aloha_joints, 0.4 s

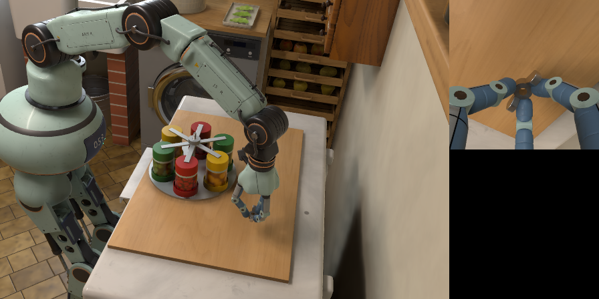R joints 23 56 59 3 60 -30, 604 -262 74, 1 0 -100, 100 10 1, 16, tips 0 -18 147, 14 9 147, -11 7 146. Torso joints 314. Base. Camera 631 -1138 885, -10 80 -59, 98 18 8
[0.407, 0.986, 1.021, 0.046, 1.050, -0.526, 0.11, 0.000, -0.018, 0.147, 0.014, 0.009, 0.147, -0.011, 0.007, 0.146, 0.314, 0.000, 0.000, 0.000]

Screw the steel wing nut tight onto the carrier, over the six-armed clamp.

[0.354, 0.699, 1.434, 0.039, 0.929, -0.637, 0.01, 0.000, -0.013, 0.145, 0.011, 0.004, 0.145, -0.009, 0.005, 0.145, 0.314, 0.000, 0.000, 0.000]
